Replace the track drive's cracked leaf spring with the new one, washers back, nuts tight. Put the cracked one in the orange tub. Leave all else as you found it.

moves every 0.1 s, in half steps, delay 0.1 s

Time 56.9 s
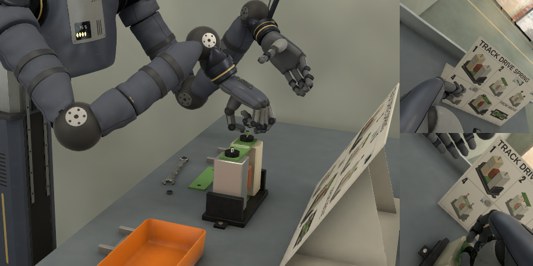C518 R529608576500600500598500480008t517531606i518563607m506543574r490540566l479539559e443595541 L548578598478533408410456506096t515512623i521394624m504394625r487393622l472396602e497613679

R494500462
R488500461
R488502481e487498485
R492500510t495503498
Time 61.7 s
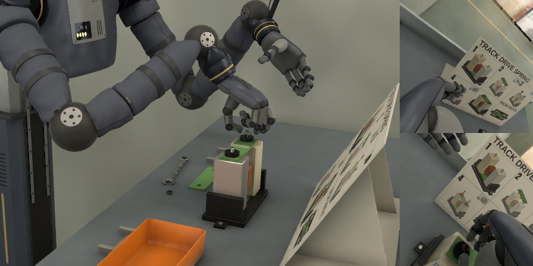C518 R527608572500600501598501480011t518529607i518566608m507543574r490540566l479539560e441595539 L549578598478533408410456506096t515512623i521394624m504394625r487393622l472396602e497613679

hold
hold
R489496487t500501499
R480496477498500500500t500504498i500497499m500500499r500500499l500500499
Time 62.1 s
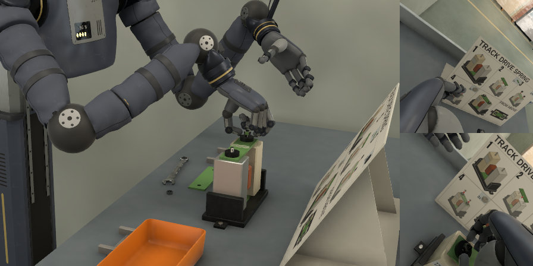C518 R527609572500600500598500480011t518529607i518566608m507543574r490540566l479539560e440595539 L549578598478533408410456506096t515512623i521394624m504394625r487393622l472396602e497613679

R485498495t500501500i500498500m500500501r499500500l500500499
R495498523t500501500m500501500r500500499
R506500538t500503499i500497499m500500497r500500497l500500498
R514500540t500504499i501495498l501500497
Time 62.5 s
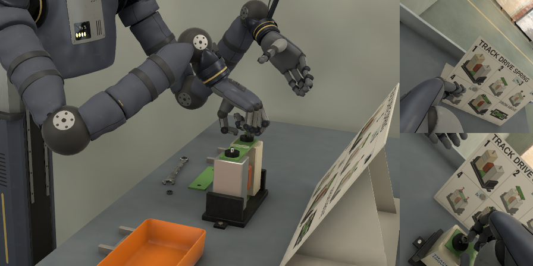C518 R524608571500600500598500480009t518531606i517566608m507543574r490540566l479539559e439596538 L548578597478533408410456506096t515512623i521394624m504394625r487393622l472396602e497613678

R523500526m500500497r500500497
R531498501t500497501i500500501m500500502r500500502l500500502
R523498479r500500502l500500502
R507500467r500500502
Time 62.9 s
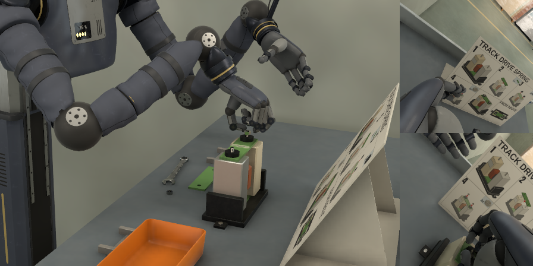C518 R529608576500600499598500480004t518534605i518562607m507543571r490540563l479539557e443595542 L548578598478533408410456506096t515512623i521394624m504394625r487393622l472396602e497613679

R494500462m500500502r500500502l500500501
R487500458
R476502468l500500501
R472504488t495503499
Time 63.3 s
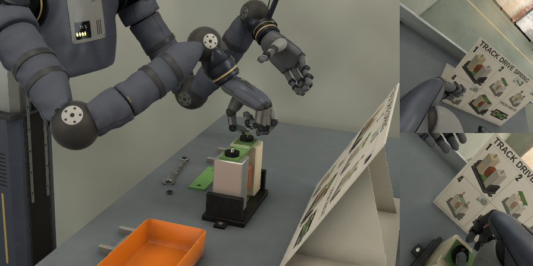C518 R528608571500600499598500481010t522528607i518563608m507543574r490540566l479539559e441594539 L548577598478532408410456506096t515512623i521394624m504394625r487393622l472396602e497613679

R478504518t498501500
R492498535e507500506
R503498542t501500500
R512500538t501500500
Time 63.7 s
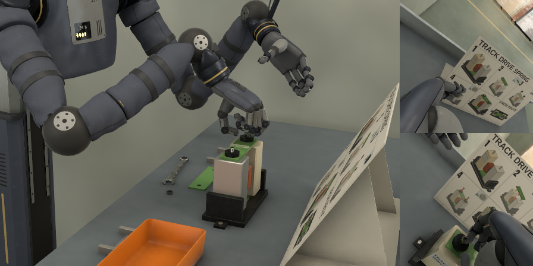C518 R524608572500600499598499480009t517531607i517566609m507543574r490540566l479539560e439595538 L548578597478533408410456506096t515512623i521394624m504394625r487393622l472396602e497613678

R523500517i501496498
R531498497i500499499
R523500480
R507500469
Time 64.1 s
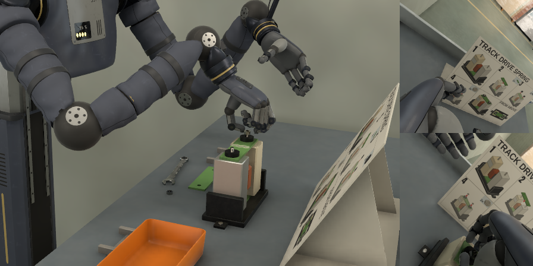C518 R529608576500600499598500480008t518530607i518563608m507543574r490540566l479539560e443594541 L548578598478533408410456506096t515512623i521394624m504394625r487393622l472396602e497613678

R494500462
R486500460t497501499
R478502470
R471502493t497503498
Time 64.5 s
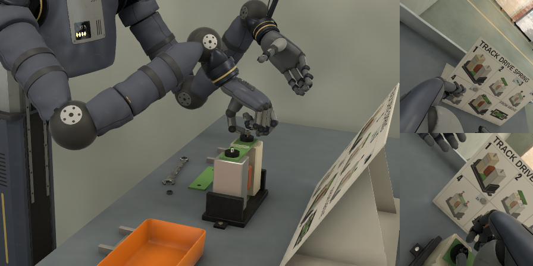C518 R528608570500600499598500480010t519528608i518563608m507543574r490540566l479539560e441594538 L548577598478533408410456506096t515512623i521394624m504394625r487393622l472396602e497613679

R477502520t499501500
R492498535
R503498540t501500500
R513500536t501500500
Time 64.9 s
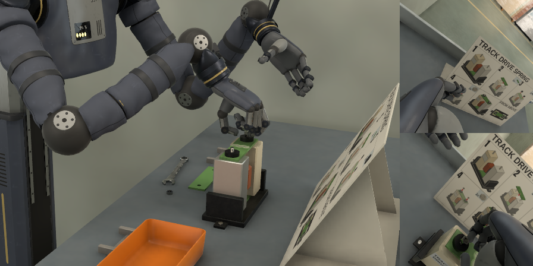C518 R524608572501600499598499480009t517531606i517566608m507543574r490540566l479539560e439595538 L548578597478533408410456506096t515512623i521394624m504394625r487393622l472396602e497613678

R522500519i501496499
R531498501
R523500480
R509500467
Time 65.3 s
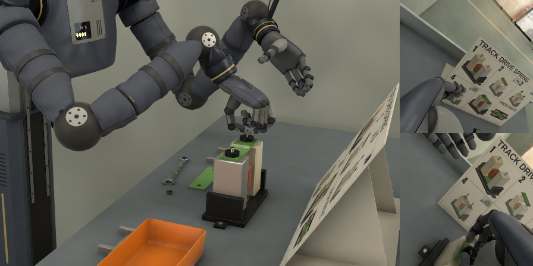C518 R529608576500600499598500480008t518530606i518563608m507543574r490540566l479539560e443595541 L548578598478533408410456506096t515512623i521394624m504394625r487393622l472396602e497613678

R494500462
R488500462
R489500485t496504498
R490502516t497504498
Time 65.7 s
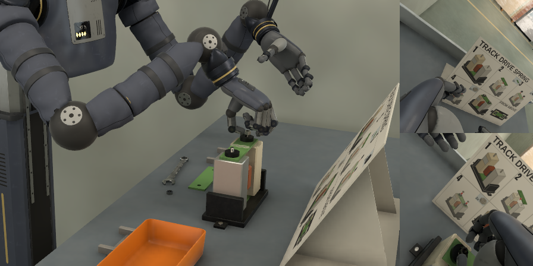C518 R528608570500600499598500480010t519528607i518563608m507543574r490540566l479539560e441594538 L548577598478533408410456506096t515512623i521394624m504394625r487393622l472396602e497613679

R493502523t499501500
hold
Rt501499500
Rt501499500
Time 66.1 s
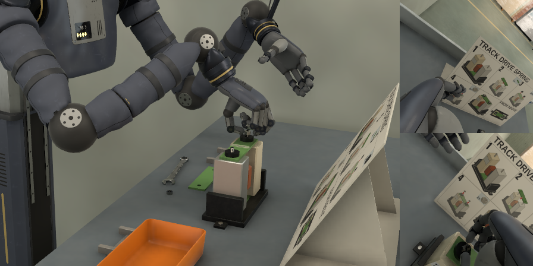C518 R527608573500600499598500480007t517531606i518563608m507543574r490540566l479539560e441595539 L549578598478533408410456506096t515512623i521394624m504394625r487393622l472396602e497613678

R500500498
hold
Rt500505500i500495500
hold
